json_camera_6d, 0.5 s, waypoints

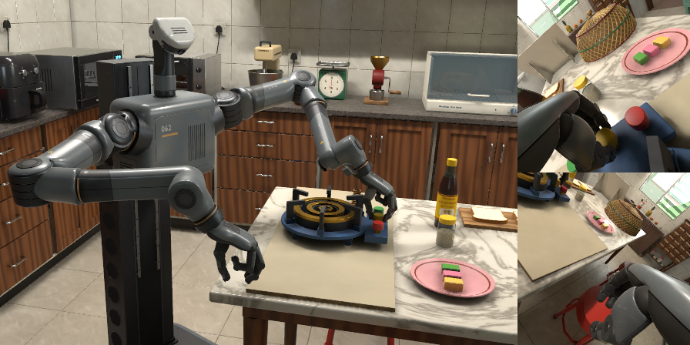R -46 220 1177, -2 96 29, 100 0 8, 30, tips 17 23 123, 26 70 125, 6 70 124, -13 40 66. L 361 131 1642, -3 96 29, -98 -9 20, 21, tips 16 -28 123, 25 -66 125, 6 -65 124, -14 -43 56. Base. Camera 681, 2 -96 -29
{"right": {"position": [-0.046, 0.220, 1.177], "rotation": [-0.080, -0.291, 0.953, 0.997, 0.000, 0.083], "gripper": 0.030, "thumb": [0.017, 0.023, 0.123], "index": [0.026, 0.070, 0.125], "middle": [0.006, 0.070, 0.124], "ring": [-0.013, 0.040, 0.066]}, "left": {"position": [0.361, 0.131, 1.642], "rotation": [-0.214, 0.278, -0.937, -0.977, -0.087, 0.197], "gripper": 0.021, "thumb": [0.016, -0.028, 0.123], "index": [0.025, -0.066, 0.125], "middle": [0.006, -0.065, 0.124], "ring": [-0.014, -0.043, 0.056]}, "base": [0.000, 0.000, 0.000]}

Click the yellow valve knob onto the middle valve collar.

{"right": {"position": [-0.046, 0.221, 1.177], "rotation": [-0.080, -0.292, 0.953, 0.997, 0.000, 0.083], "gripper": 0.031, "thumb": [0.016, 0.023, 0.123], "index": [0.026, 0.070, 0.125], "middle": [0.006, 0.070, 0.124], "ring": [-0.013, 0.040, 0.067]}, "left": {"position": [0.359, 0.147, 1.646], "rotation": [-0.213, 0.278, -0.937, -0.977, -0.089, 0.196], "gripper": 0.007, "thumb": [0.022, -0.062, 0.109], "index": [0.023, -0.046, 0.118], "middle": [0.006, -0.048, 0.117], "ring": [-0.013, -0.042, 0.057]}, "base": [0.000, 0.000, 0.000]}
